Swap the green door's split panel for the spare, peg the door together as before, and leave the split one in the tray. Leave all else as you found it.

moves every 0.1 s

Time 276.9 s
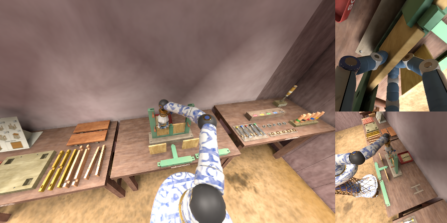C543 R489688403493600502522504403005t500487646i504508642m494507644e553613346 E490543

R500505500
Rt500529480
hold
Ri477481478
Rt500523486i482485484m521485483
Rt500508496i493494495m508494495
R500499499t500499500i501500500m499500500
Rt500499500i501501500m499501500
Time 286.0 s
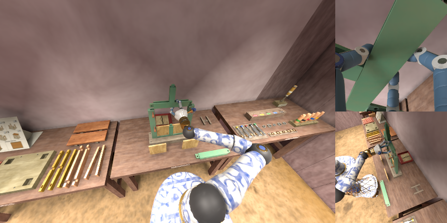C543 R517631407477499597492600499043t500465647i521517645m479517645e604625309 E490543

Ri497484496
hold
hold
R501501500499499499500
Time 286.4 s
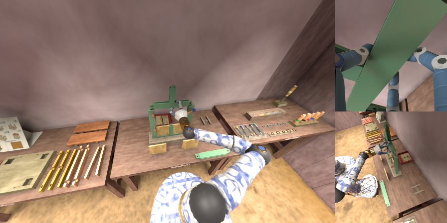C543 R517631407477499597492600499043t500465647i521517645m479517645e604625309 E490543

R503502500499499498500
R503503500500500498500
R502505500500500498500
R500507500
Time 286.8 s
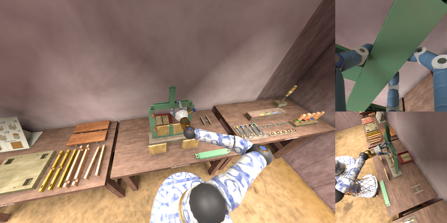C543 R518633407477501597495600498043t500465647i521516645m479517645e605624308 E490543

R500508500500500499500
R500509500
R500509500
R500505500
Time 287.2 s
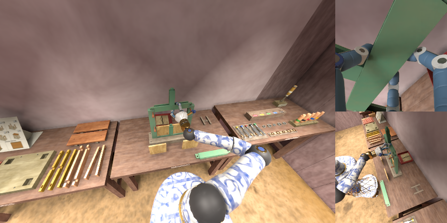C543 R518637407477501597496600498043t500465647i521516645m479517645e604627308 E490543

R500501500500500500500
hold
hold
R499499499501503498500t500510497i497494498m503494498
R499499497502506497500t500501500i499500500m501500500
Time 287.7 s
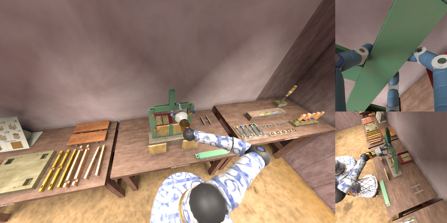C543 R518637407478501598498600499043t500465647i521516645m479517645e604627309 E490543

R501499490502505497500t500499500i501500500m499500500
R502498482m499499500
R501492480502501500500t500499500i502500500m498499500
R496486482503500501500t500499500m498498500
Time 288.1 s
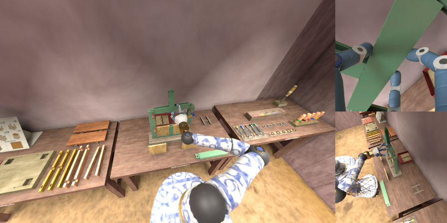C543 R518637401483499599500600501051t500462647i523521646m478523646e604627308 E490543

R493481486505500502500t500494500i510501500m490501500
R491477491506500502500t500488500i518502500m482500500
R490477493506500501500t500484500i524504500m476501500
R489479495506500501500t500483499i520508500m479505500
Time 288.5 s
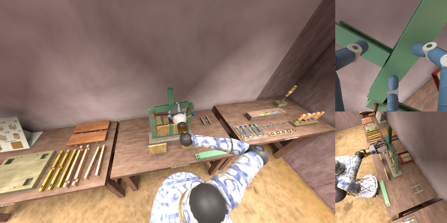C543 R515628397483492598498600508076t500452647i538523647m463524646e603627310 E490543

R490479495506500502500t500482499i517508500m482507500
R490479495506500502500t500482500i515509500m485509500
R491480499505500501500t500484500i515509500m485509500
R491482504504500500500t500486501i516509500m484509500
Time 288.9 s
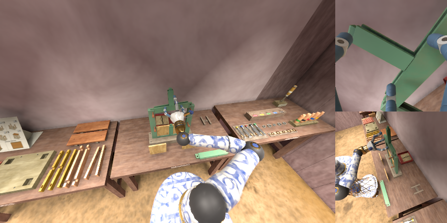C543 R511619395483483597496599516121t500430647i558534647m442534647e600627314 E490543

R494487510503500500500t500490500
R496492514
R498496510
hold
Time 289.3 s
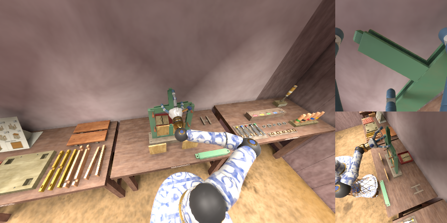C543 R509614400483481597496598519142t500420647i570540647m430540646e598625317 E490543

R500499500
hold
R500501501
R499505503
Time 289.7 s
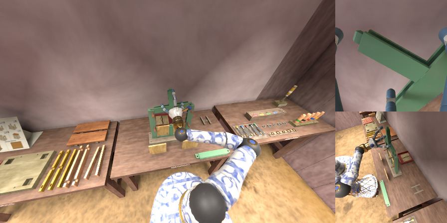C543 R509615400483481597496598519142t500419647i570540647m430540646e598625318 E490543

R497508505499499499500
R497509506
R498507506498500499500
R500506507496500500500
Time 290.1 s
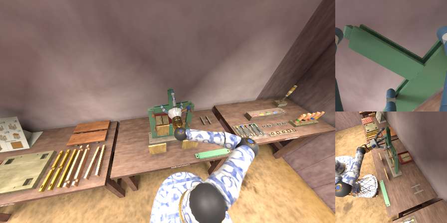C543 R508618403482483597498599517142t500419647i570536647m430540646e597626319 E490543

R500505507495500501500i499503499
R501505506494500501500i500505499
R500504504493500500500i500506499
R500503502495500500500i501507499
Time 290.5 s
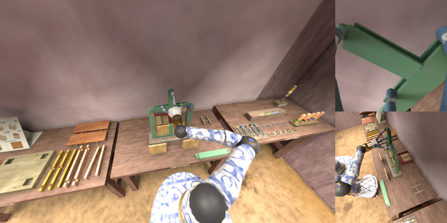C543 R508620405483491598498600508142t500419647i569536647m431539647e597624319 E490543

Ri501507498m500501500
Ri500507498
Ri500507498
R500502500
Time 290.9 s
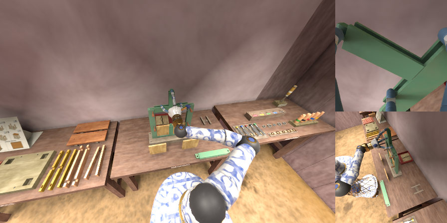C543 R508620405483492598498600508142t500419647i569540646m430540646e597623319 E490543

R500507500
R500513500
R500520500
R500528500t500501500m500505499
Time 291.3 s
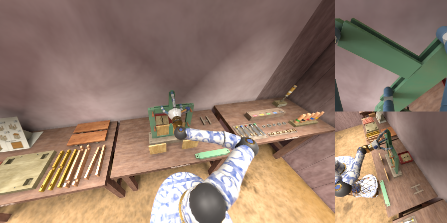C543 R508625405482492598497600508142t500417646i569538647m432533648e597626320 E490543

R500536501t500504501i501510499m500509499
R499538500i501508499m497508498
R499541500t500505501m497509497
R500540501i500509498m498509497
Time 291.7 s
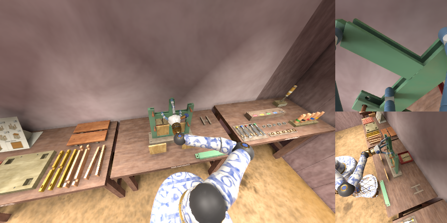C543 R508640404483492598497600508142t500420646i570539647m431536647e596636318 E490543

R500540500t500503501m498510497e497516498
R499539500m498510498e496506503
R499537500m498509498e495507503
R499533500m498508498e495505504
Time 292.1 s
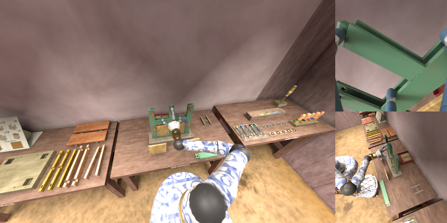C543 R508655404483492598497600508142t500422647i570542646m431540647e594640318 E490543

R500527500t500499500e495499506
R500520500t500498500i500504499e495498506
R499516500i500503499e496503503
R499516500i500502499e497506501
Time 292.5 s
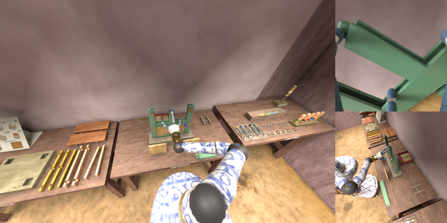C543 R508662404482492598497600508142t500420647i570543646m431541647e593641320 E490543

R499516500
R499515500i499501500
Ri499502500
R500508501m497509497
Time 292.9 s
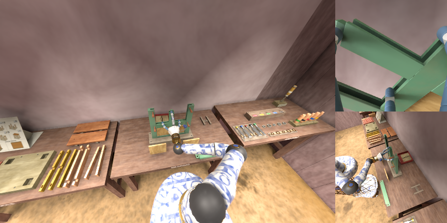C543 R508666404483491598497600508142t500419647i570537647m431536648e592643320 E490543

Rt500501500i499507499
Rt500502500i499509498m497512496
Ri500510498
Rt500503500m497513496
R499504502i500511498m497514496
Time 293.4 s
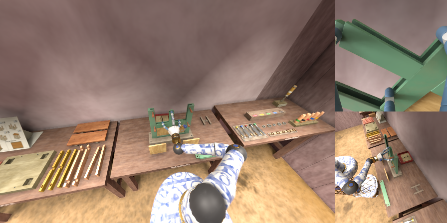C543 R508666404483492598497600508142t500418646i569536647m431536647e592643320 E490543

R499501502498500499500t500504501i500512498m497515496
R500498501500500500500i500512498m497515496
R501495498503500501500i500511498m497514496
R501494494505500501500t500500501
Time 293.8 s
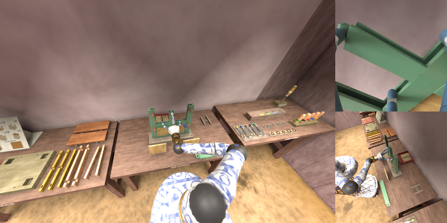C543 R508664404483491598497600509142t500422647i569544646m430544646e592642319 E490543

R501492490505500500500t500498500
R502490482501499500500i499504499m500506498
R504488473497499500500i501495501m500497501
R504491472492499500500i501492502m501490503
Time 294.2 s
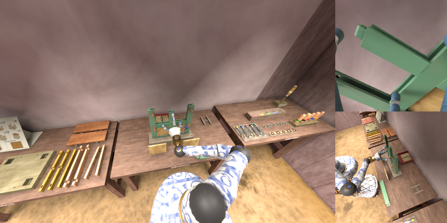C543 R509660396482489598496599510142t500420647i568549645m429552643e596641316 E490543

R500498480487499501500i501491501m502489503
R495504487483498502500t500505500i496493501m505490502
R494507490481497503500t500511500i491493500m510491501
R493507491480497503500t500511500i490494500m510493500
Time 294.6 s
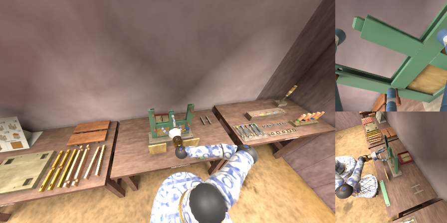C543 R508661389479511597494599487135t500425647i565538647m434538647e599635314 E490543

R493507491480497503500t500509500i491494500m510494500
R493508491481497502500t500506500i490494500m510494500
R494508492481497502500t500504500i490494500m510494500
R493508492480497503500t500505500i490494500m510494500
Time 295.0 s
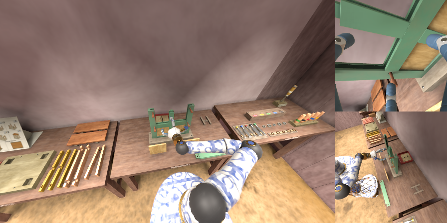C543 R505665385475537589491591460109t500435647i553531647m447531647e599626315 E490543

R493508493480497503500t500506500i490494500m510494500
R494508493480497502500t500508500i490494500m510494500
R494508492480497502500t500508500i490494500m510494500
R494509492480497503500t500509500i490494500m510494500
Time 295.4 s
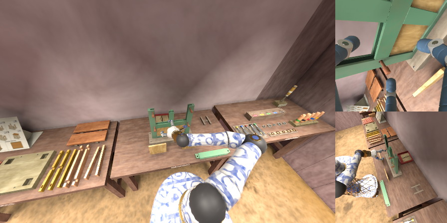C543 R502670382469560574490576435086t500443647i542524647m458524647e599615317 E490543

R494509493480497503500t500509500i490494500m510494500
R494509493480497502500t500509500i489494500m511494500
R493510492480497501500t500510500i489494500m511494500
R491512491480497499500t500512500i489494500m511494500
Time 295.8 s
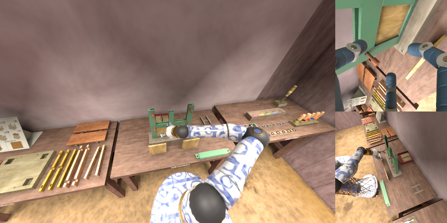C543 R499674378464577553491554416060t500454647i530517647m470517647e595604319 E490543

R489514491480497496500t500512500i495497500m505497500
R487516491482496493500t500513500i495497500m505497500e474489522
R485518491483495491500t500513500e471497525
R484520490484495489500t500510497i485491494m515491494e466499527
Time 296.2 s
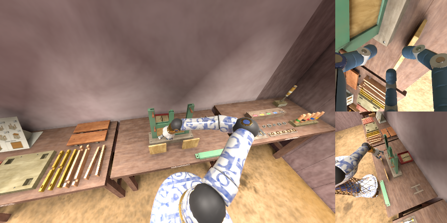C543 R493681374469591529500530405039t500470647i523513647m477513647e585599328 E490543

R483520491486495486500t500502500i499499500m501499500e459501529
R482521491488494485500t500501500e457505528
R482521491489494485500e454508526
R485519491490495486500i503502501
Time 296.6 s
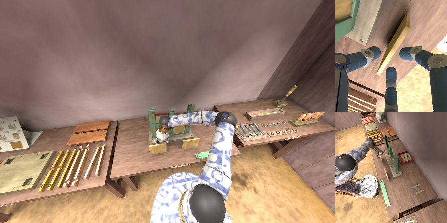C543 R486691369487599509512510401033t500474647i521512647m480512647e567600339 E490543

R487515493492496488500t500501500
R491510496495497492500
hold
hold
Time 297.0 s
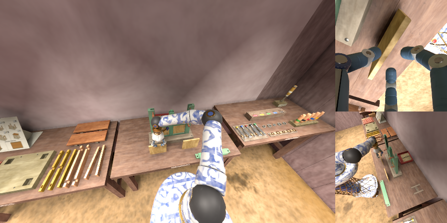C543 R483695367499600500517500401034t500475647i521512647m479512647e556603344 E490543

R501499500500500500500
hold
R500500500
R500505500
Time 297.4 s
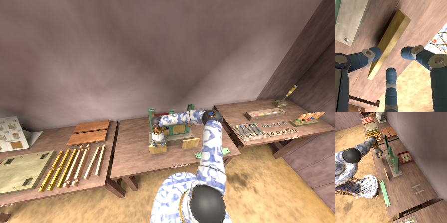C543 R483695367499600500517500401034t500475647i521512647m479512647e556603344 E490543

R500514501
R500521501
R500523500
R500523500e496515503
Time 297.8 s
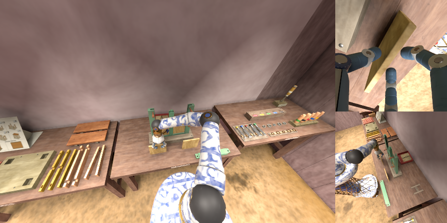C543 R483704367499600500517500401034t500475647i521512647m479512647e554607345 E490543

R500522500e496516503
R500519500501500500500e497512502
R500515501e499509501
R500509501
